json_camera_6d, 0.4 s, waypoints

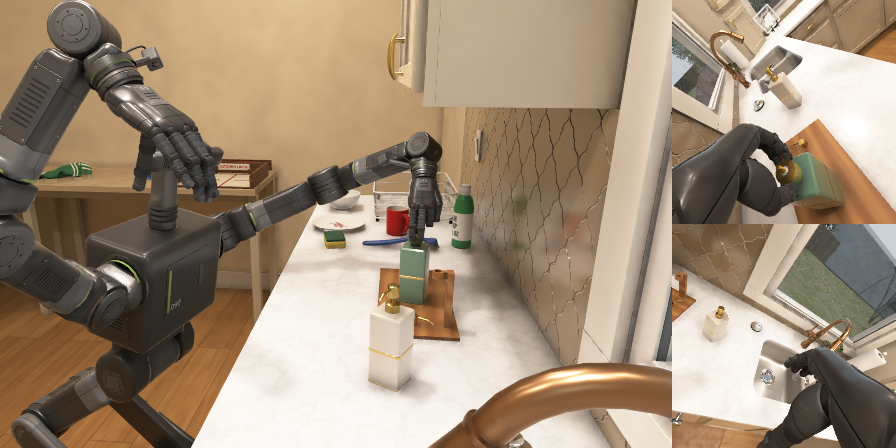R -222 -51 679, 0 96 29, 94 11 -33, 96, tips 15 -12 123, 21 106 124, 4 106 125, -13 107 122, -28 104 102. L 193 27 1190, -1 97 25, 12 -25 96, 26, tips 15 -27 124, 24 -69 125, 6 -68 125, -10 -43 56, -22 -41 51. Base. Camera 546, 0 -96 -29
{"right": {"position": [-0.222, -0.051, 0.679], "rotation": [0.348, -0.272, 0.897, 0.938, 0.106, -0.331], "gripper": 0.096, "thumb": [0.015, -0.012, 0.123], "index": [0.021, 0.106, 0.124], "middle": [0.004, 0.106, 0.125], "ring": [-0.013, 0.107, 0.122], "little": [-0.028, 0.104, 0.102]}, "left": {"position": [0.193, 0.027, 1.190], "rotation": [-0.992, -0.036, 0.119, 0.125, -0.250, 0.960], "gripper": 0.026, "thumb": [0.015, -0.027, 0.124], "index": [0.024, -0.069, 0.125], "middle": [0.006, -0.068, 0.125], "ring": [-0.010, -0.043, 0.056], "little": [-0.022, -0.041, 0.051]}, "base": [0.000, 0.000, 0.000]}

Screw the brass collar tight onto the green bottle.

{"right": {"position": [-0.223, -0.052, 0.679], "rotation": [0.348, -0.272, 0.897, 0.938, 0.104, -0.332], "gripper": 0.096, "thumb": [0.015, -0.012, 0.123], "index": [0.021, 0.106, 0.124], "middle": [0.004, 0.106, 0.125], "ring": [-0.013, 0.107, 0.122], "little": [-0.028, 0.104, 0.102]}, "left": {"position": [0.192, 0.025, 1.192], "rotation": [-0.988, -0.054, 0.146, 0.155, -0.253, 0.955], "gripper": 0.032, "thumb": [0.015, -0.024, 0.124], "index": [0.024, -0.072, 0.126], "middle": [0.006, -0.071, 0.125], "ring": [-0.010, -0.043, 0.056], "little": [-0.021, -0.041, 0.051]}, "base": [0.000, 0.000, 0.000]}
